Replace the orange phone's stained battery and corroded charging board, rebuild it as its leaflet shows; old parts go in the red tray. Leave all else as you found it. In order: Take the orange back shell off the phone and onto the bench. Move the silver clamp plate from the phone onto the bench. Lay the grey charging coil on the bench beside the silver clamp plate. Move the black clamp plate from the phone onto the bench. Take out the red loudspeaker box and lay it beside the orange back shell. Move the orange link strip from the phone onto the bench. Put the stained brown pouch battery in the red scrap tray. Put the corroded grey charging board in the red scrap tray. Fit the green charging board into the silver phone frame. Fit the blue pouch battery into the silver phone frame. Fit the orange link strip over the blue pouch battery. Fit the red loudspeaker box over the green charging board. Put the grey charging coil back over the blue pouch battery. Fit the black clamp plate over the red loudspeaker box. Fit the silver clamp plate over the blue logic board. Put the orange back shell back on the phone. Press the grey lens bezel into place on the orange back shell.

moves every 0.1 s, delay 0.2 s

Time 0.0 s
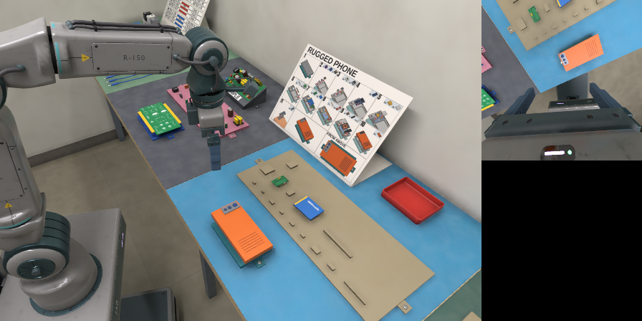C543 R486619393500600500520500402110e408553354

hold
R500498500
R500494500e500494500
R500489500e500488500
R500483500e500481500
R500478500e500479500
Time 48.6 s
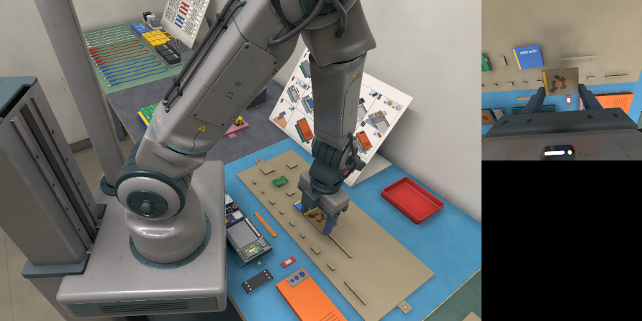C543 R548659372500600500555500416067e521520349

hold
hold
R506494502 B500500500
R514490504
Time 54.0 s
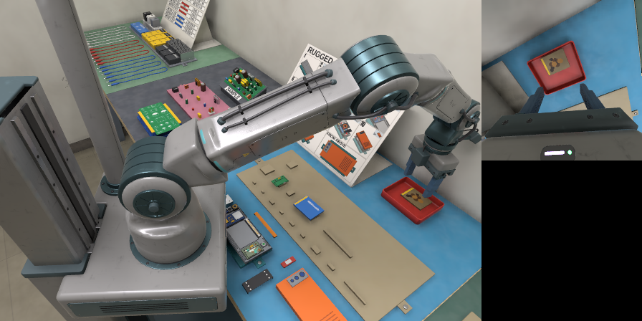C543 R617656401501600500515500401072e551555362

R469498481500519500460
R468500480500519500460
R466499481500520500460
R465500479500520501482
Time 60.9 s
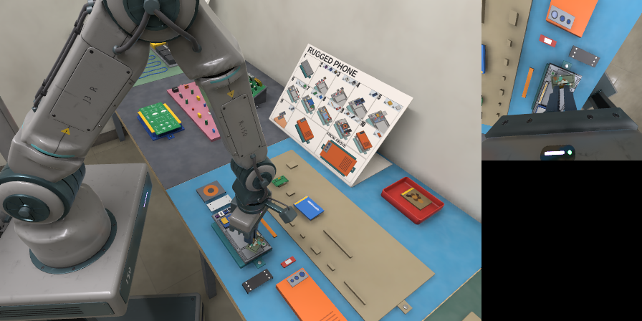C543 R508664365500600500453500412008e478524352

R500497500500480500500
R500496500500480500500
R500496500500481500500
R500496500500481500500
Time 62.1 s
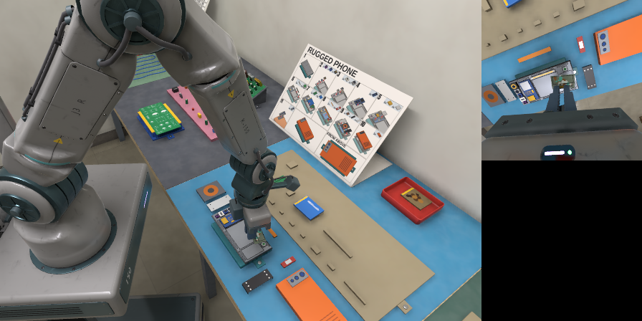C543 R508660364500600500534500406008e476523342

R500498500501488500500
hold
hold
hold
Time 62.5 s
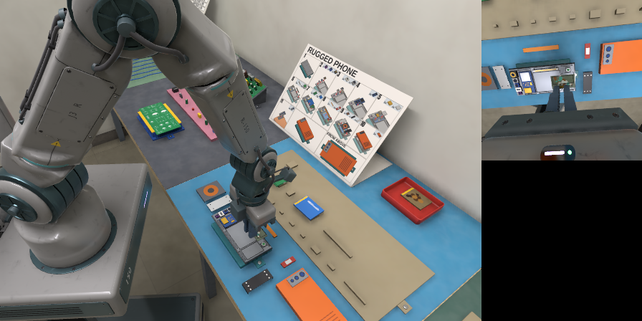C543 R508658364500600500554500416008e475523338

hold
R500500500 B507500500
B520500500
B536500500
B549500500
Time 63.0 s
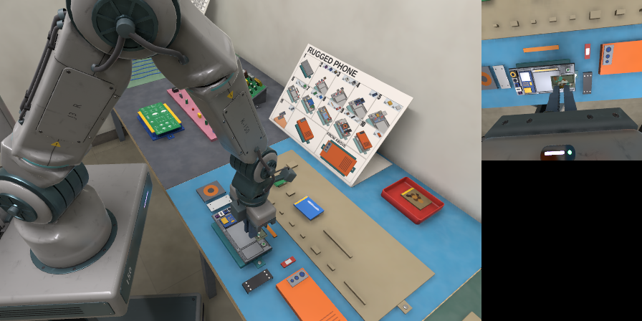C543 R509658365500600501554500416008e476523338

B558500501
B564500501
B565500501
B562500501
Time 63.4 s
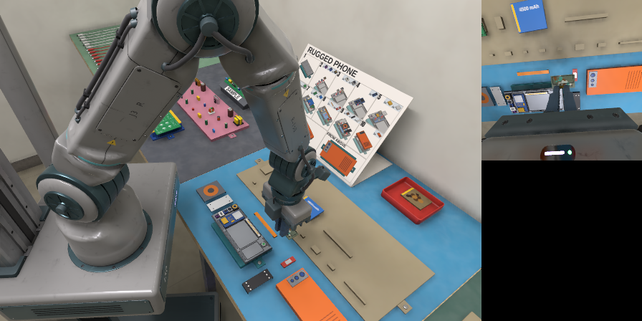C543 R533659366500600501554500416008e500523339

B555500501
B544500500
B531500500
B516500500
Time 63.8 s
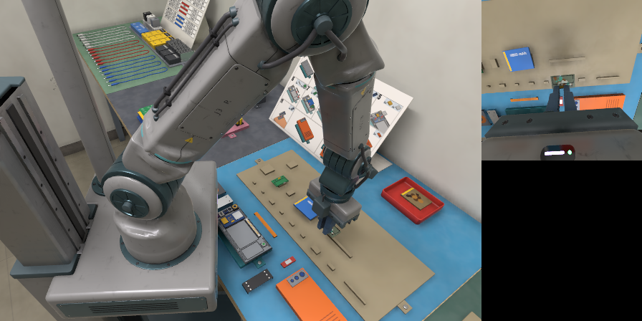C543 R556659367500600501554501416008e523523341

hold
hold
hold
hold
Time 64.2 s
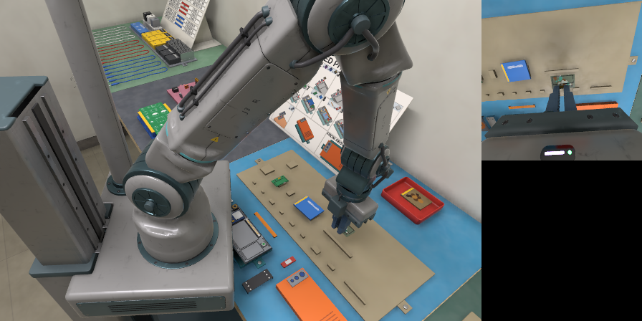C543 R560659367500600501554501416008e527523341

R506495503
R513489508
R526489515
R536493520500501500500
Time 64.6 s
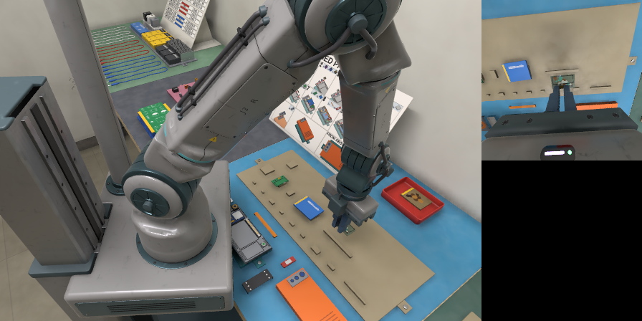C543 R562656369500600501554500416008e526523341

R543497524
R546499526
R547500527
R547501527499500500500
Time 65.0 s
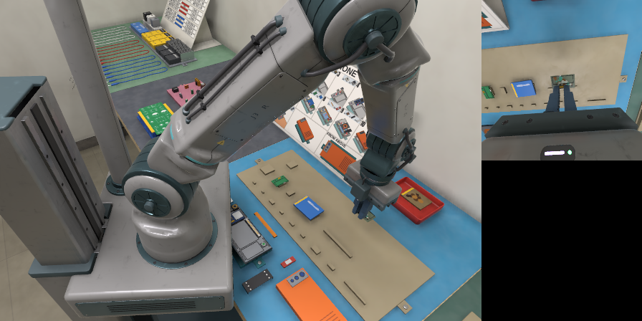C543 R578654378500600500553501415008e534529343

R546501527
R546501527
R546500528500501499500e524530514
R545502529
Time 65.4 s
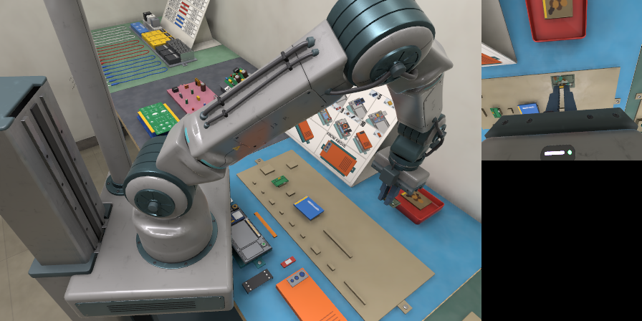C543 R595655388499600500553500415008e542536347

R540508527
R534516524
R522521515
R511521507
